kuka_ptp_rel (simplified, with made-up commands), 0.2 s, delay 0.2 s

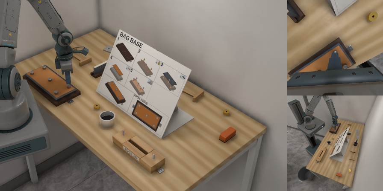R joints -64 38 -25 127 41 23 18, 351 264 71, 0 -1 -100, -21 -98 1, 0. Torso joints 598. Base. Camera 1 -1284 1202, 33 72 -62, 91 -42 0

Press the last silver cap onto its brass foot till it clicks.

PTP_REL {A1 -5.13, A2 -3.76, A3 -6.09, A4 -0.34, A5 -3.22, A6 4.65, A7 2.63}
GRIP(33.9)
